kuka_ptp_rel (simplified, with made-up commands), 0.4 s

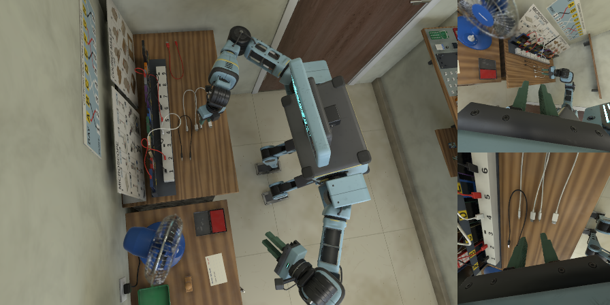R joints 122 50 -81 117 83 -90 -41, 508 -207 122, 25 6 -97, -92 -29 -26, 28. L joints 108 65 -15 99 121 -99 -140, 430 345 430, 39 -75 -53, -35 -66 67, 22. Torso joints 356. Base. Camera 669 304 1436, -17 -25 -95, -97 22 11

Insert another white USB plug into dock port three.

R: PTP_REL {A1 -6.97, A2 9.48, A3 1.69, A4 -0.95, A5 12.53, A6 9.21, A7 8.19}
L: PTP_REL {A1 -0.10, A2 0.03, A3 0.02, A4 -0.06, A5 0.00, A6 0.01, A7 -0.11}
